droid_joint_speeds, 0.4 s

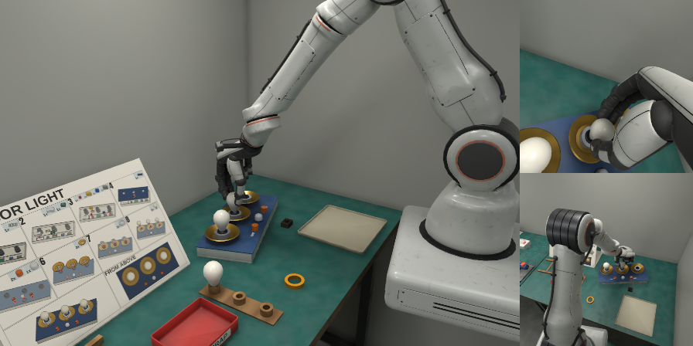R joints 9 26 115 -81 18 92, 655 -129 105, 0 0 -100, 83 -56 0, 35, tips 22 37 176, 34 92 178, 9 94 178, -14 57 89, -30 57 80. Torso joints 576. Base. Camera 151 775 594, 39 -84 -37, -91 -41 -1

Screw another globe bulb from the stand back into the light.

[-0.31, 0.26, -0.44, 0.50, 1.32, 0.29, 0.85, -0.001, -0.005, 0.001, 0.000, 0.003, 0.002, 0.000, 0.000, 0.000, -0.001, 0.003, -0.013, -0.001, 0.003, -0.010, 0.000, 0.000, 0.000, 0.000]
